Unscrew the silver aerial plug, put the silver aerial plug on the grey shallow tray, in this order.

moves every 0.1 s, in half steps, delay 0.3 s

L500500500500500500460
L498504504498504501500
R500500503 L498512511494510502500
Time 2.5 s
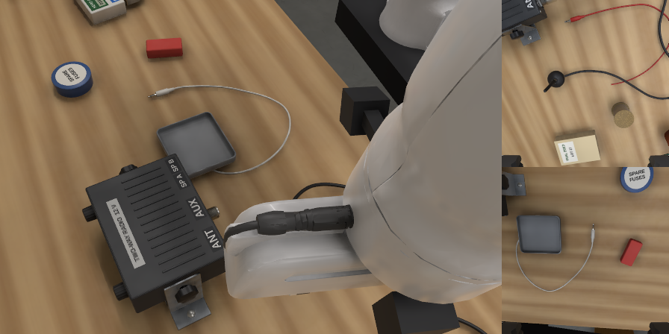C555 R470586395495599488454509588080e577512456 L524588287494599515599504513080e643512295

R497500507 L495526523488522504500
R496500508 L490540537481536508500
R496500508 L486552549475546513500
R495500511 L486562559470554514500
R495500513 L485568565468560513500
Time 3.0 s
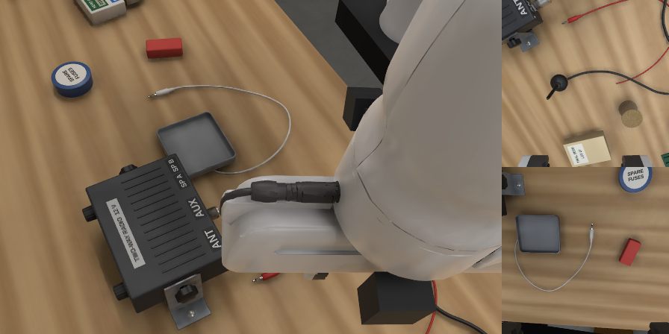C555 R470586395495599488454509588080e577512456 L523592291493599509600507500040e643512296

R495500513 L483570566468560513500
R497500512 L482568564467560516500
R494500512 L482566564467560516500
R495502511 L483562562470556514500
R497500510 L485556555475550513500
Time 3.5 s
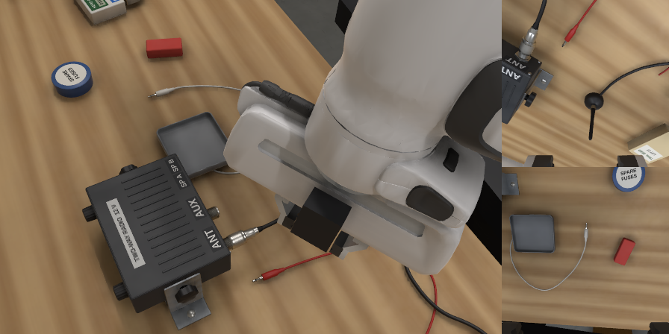C555 R468586399495599488454509588080e577512457 L518610307480597488583511446040e637514298

R497498507 L490544541483538510500
R496500505 L494528526489524505500
L497514512493512505500
L499504506
hold
